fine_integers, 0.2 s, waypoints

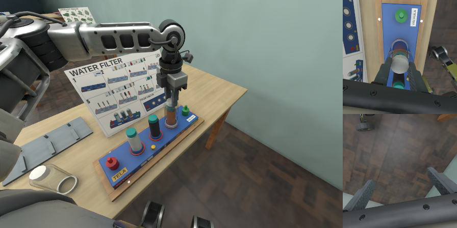R 329 -431 228, 1 0 -100, 100 9 1, 110. L 456 111 178, 0 0 -100, -67 -74 0, 34. Base. Head 15 46. Camera 118 21 463, 67 18 -72, 26 -97 0
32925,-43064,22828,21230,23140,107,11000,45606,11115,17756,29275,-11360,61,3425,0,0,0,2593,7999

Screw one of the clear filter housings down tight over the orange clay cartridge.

32945,-43076,22847,21231,23140,111,11000,45631,11005,17665,25975,-17758,-29,2434,-8,-2,0,2581,7991
